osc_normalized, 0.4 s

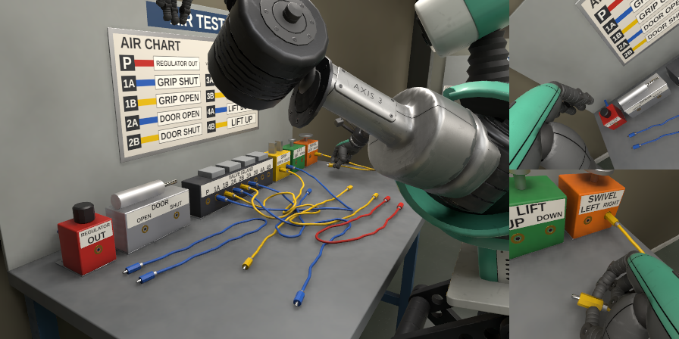R 554 -561 32, 32 23 -92, 60 -80 1, 3, tips 18 34 106, 18 58 108, 7 45 62, -10 43 56, -22 42 51. L 470 239 487, 0 0 -100, -100 0 0, 96, tips 15 12 123, 21 -106 124, 4 -106 125, -13 -107 122, -28 -104 102. Base. Camera 37 737 404, 54 -80 -27, -83 -56 0

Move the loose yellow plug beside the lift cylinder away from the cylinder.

[-0.358, 0.049, -0.100, -0.007, 0.004, 0.176, 1.00, 0.007, 0.026, -0.014, 0.009, -0.028, -0.015, 0.000, 0.000, 0.000, 0.000, 0.000, 0.000, 0.000, 0.000, 0.000, 0.000, 0.000, 0.000, 0.000, 0.000, 0.000, -1.00, 0.000, 0.000, 0.000, 0.000, 0.000, 0.000, 0.000, 0.000, 0.000, 0.000, 0.000, 0.000, 0.000, 0.000, 0.000, 0.000, 0.000, 0.000]
